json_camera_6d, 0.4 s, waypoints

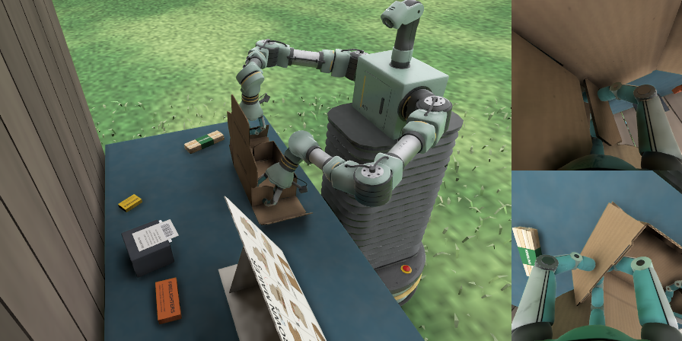R -22 -140 1404, -1 71 71, 30 68 -67, 1, tips 0 -11 131, 6 5 131, -5 5 131. L 22 103 1250, -51 77 39, 29 58 -76, 1, tips 0 10 131, 5 -5 130, -6 -6 130. Base. Camera 853, -3 -79 -61
{"right": {"position": [-0.022, -0.140, 1.404], "rotation": [0.955, -0.199, 0.219, 0.296, 0.679, -0.672], "gripper": 0.001, "thumb": [0.000, -0.011, 0.131], "index": [0.006, 0.005, 0.131], "middle": [-0.005, 0.005, 0.131]}, "left": {"position": [0.022, 0.103, 1.250], "rotation": [0.809, 0.281, 0.517, 0.288, 0.577, -0.764], "gripper": 0.001, "thumb": [0.000, 0.010, 0.131], "index": [0.005, -0.005, 0.130], "middle": [-0.006, -0.006, 0.130]}, "base": [0.000, 0.000, 0.000]}

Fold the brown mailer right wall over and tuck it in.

{"right": {"position": [-0.021, -0.137, 1.402], "rotation": [0.955, -0.202, 0.218, 0.297, 0.673, -0.678], "gripper": 0.008, "thumb": [0.000, 0.005, 0.118], "index": [-0.013, -0.008, 0.111], "middle": [0.014, -0.008, 0.110]}, "left": {"position": [0.024, 0.114, 1.256], "rotation": [0.801, 0.291, 0.523, 0.293, 0.571, -0.767], "gripper": 0.009, "thumb": [0.000, -0.007, 0.119], "index": [-0.014, 0.008, 0.109], "middle": [0.014, 0.008, 0.110]}, "base": [0.000, 0.000, 0.000]}
